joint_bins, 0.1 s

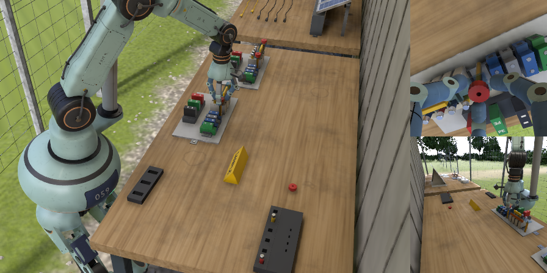R joints -64 23 99 -11 53 -164, 209 444 98, 0 1 -100, -59 -81 -1, 30, tips 0 -23 146, 20 12 146, -20 12 146. Torso joints 228. Base. Camera 929 -682 935, -46 65 -60, 82 57 0

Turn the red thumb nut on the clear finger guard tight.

128 128 128 128 128 128 44 128 131 128 125 126 128 131 126 128 128 128 128 128
